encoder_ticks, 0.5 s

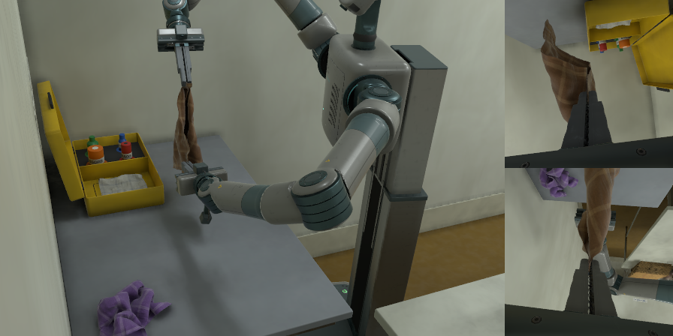R joints 142 19 -144 102 -149 -43 -100, 557 57 497, -9 83 -55, -99 -11 -1, 3. L joints 88 62 -114 116 17 19 -125, 562 117 262, 26 -94 -21, 96 27 0, 2. Torso joints 763. Base. Camera 572 1495 1045, -12 -86 -49, -99 12 4
3661,2266,415,3211,347,1560,905,3,3049,2748,749,3373,2238,2264,624,2,763,0,0,2048

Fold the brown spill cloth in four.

3686,2337,464,3376,462,1871,902,3,3394,2687,437,3399,2120,2243,854,3,763,0,0,2048
